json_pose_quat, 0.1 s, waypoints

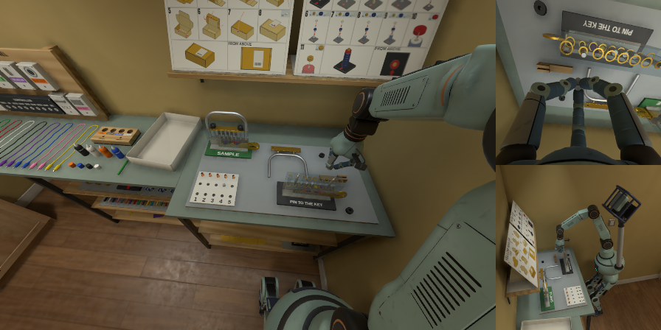R 441 -58 180, 2 -1 -100, 37 93 0, 7, tips 0 -12 146, 9 5 146, -10 6 146. Base. Camera 46 218 665, 60 6 -80, 10 -100 0
{"arm": {"position": [0.441, -0.058, 0.180], "rotation": [0.010, 0.186, 0.982, -0.003], "gripper": 0.007, "thumb": [0.000, -0.012, 0.146], "index": [0.009, 0.005, 0.146], "middle": [-0.010, 0.006, 0.146]}, "base": [0.000, 0.000, 0.000]}

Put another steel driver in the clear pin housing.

{"arm": {"position": [0.418, -0.038, 0.187], "rotation": [0.004, 0.182, 0.983, -0.003], "gripper": 0.000, "thumb": [0.000, -0.002, 0.140], "index": [-0.005, -0.002, 0.138], "middle": [0.003, -0.001, 0.138]}}
